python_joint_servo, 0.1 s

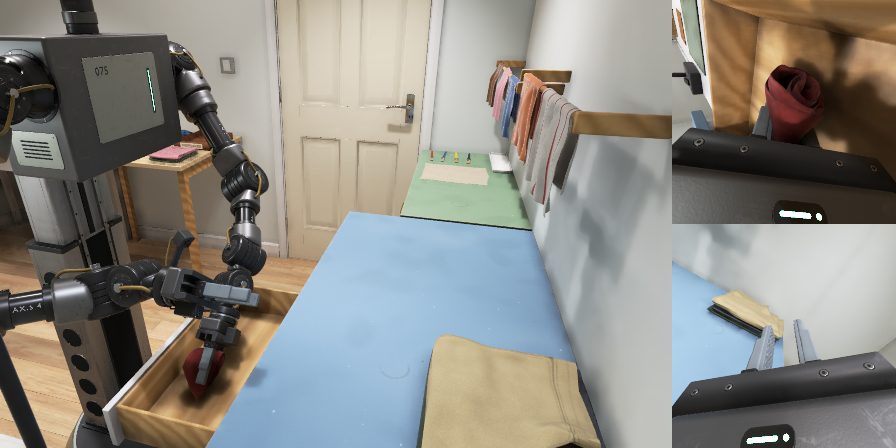R joints 3 40 -44 119 47 -21 -26, 547 -304 1010, 100 0 4, -2 -71 71, 27. L joints 39 -7 -91 55 -22 -5 -55, 387 -230 722, 2 -76 -65, -2 64 -76, 22. Torso joints 815. Base. Camera 839 -821 1410, -24 87 -42, 96 27 0
right.servo_j([0.057, 0.690, -0.770, 2.072, 0.827, -0.372, -0.459])
right.gripper.move(0.027)
left.servo_j([0.675, -0.127, -1.588, 0.954, -0.385, -0.093, -0.962])
left.gripper.move(0.022)
torso.move(0.815)
base.move(0.000, 0.000, 0.000)

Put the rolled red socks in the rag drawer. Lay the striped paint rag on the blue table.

right.servo_j([0.057, 0.690, -0.770, 2.071, 0.826, -0.371, -0.458])
left.servo_j([0.672, -0.135, -1.590, 0.938, -0.382, -0.087, -0.966])
